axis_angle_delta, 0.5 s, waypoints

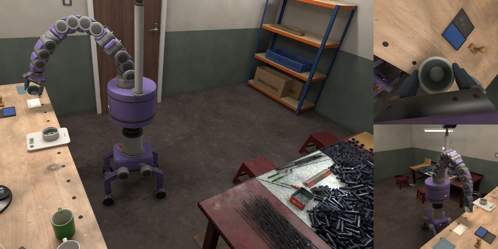R 635 -4 403, 31 -5 -95, 88 -35 31, 80. Base. Camera 156 1745 1241, -27 -80 -53, -96 26 10

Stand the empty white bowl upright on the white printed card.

position: 3.8 -9.6 -5.7; rotation: 0.92 0.06 -0.40 30.1; gripper: 6.6
base: 0.0 0.0 0.0
